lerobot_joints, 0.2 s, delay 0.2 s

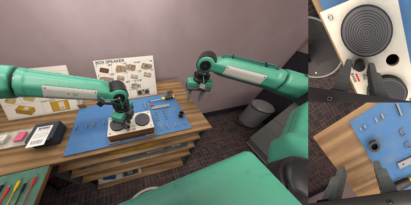R joints 94 72 -87 119 94 -95 -109, 480 -372 176, 0 0 -100, 41 91 0, 48. L joints 109 16 -115 110 -77 67 142, 480 4 108, -1 1 -100, 82 -57 -2, 27. Torso joints 580. Base. Camera 133 -28 574, 68 -23 -70, -32 -95 0
{"right_j1.pos": 93.8, "right_j2.pos": 72.3, "right_j3.pos": -86.8, "right_j4.pos": 119.1, "right_j5.pos": 93.9, "right_j6.pos": -95.4, "right_j7.pos": -108.8, "right_grip.pos": 43, "left_j1.pos": 109.4, "left_j2.pos": 16.1, "left_j3.pos": -114.5, "left_j4.pos": 109.5, "left_j5.pos": -77.0, "left_j6.pos": 67.2, "left_j7.pos": 142.0, "left_grip.pos": 24, "t1.pos": 579.8, "forward.pos": 0.0, "left.pos": 0.0, "turn_left.pos": 0.0}

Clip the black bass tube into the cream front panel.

{"right_j1.pos": 87.5, "right_j2.pos": 68.8, "right_j3.pos": -88.6, "right_j4.pos": 118.6, "right_j5.pos": 88.2, "right_j6.pos": -89.3, "right_j7.pos": -71.8, "right_grip.pos": 43, "left_j1.pos": 112.5, "left_j2.pos": 25.0, "left_j3.pos": -114.2, "left_j4.pos": 113.0, "left_j5.pos": -75.3, "left_j6.pos": 70.1, "left_j7.pos": 136.4, "left_grip.pos": 24, "t1.pos": 579.8, "forward.pos": 0.0, "left.pos": 0.0, "turn_left.pos": 0.0}
